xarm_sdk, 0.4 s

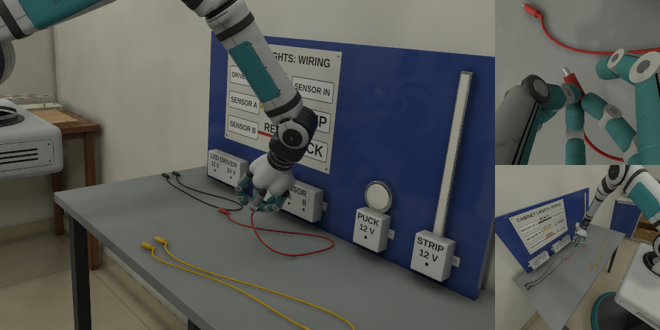R 607 -112 888, 10 53 -84, -34 -78 -53, 5, tips 0 -9 144, 37 -11 147, 8 8 145, -8 7 144, -27 -8 146. Base. Camera -113 -912 1301, 62 73 -29, 77 -64 5
arm.set_servo_cartesian([607.0, -112.0, 887.6, -147.8, 6.0, -20.1])
arm.set_gripper_position(26)
arm.move_thumb(0.0, -9.2, 144.3)
arm.move_index(36.8, -10.8, 147.3)
arm.move_middle(8.3, 7.7, 144.6)
arm.move_ring(-8.2, 7.1, 144.2)
arm.move_little(-26.6, -8.5, 146.4)
base.move(0.0, 0.0, 0.0)

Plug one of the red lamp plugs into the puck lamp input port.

arm.set_servo_cartesian([610.7, -160.0, 889.5, -148.3, 8.1, -36.5])
arm.set_gripper_position(0)
arm.move_thumb(0.0, -8.1, 143.7)
arm.move_index(37.1, -10.8, 147.3)
arm.move_middle(4.6, 7.1, 143.4)
arm.move_ring(-4.7, 6.6, 142.3)
arm.move_little(-26.7, -8.4, 146.4)
